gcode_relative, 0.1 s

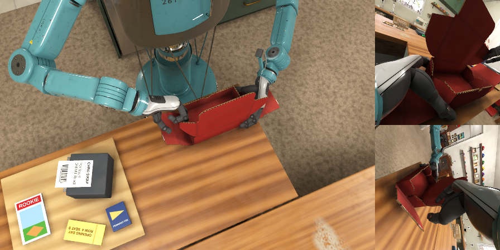R 479 -153 123, 47 15 -87, -4 99 15, 22, tips 15 21 124, 15 72 125, 6 44 74. L 455 57 20, -5 -93 -37, -100 6 -3, 96, tips 13 24 117, 21 -113 118, 5 -110 122. Base. Camera 784 -237 930, -34 13 -93, 37 93 -1

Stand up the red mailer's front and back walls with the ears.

T1 G91 G1 X9.9 Y-4.4 Z0.1 A0.0 B0.0 C0.0 S21.6
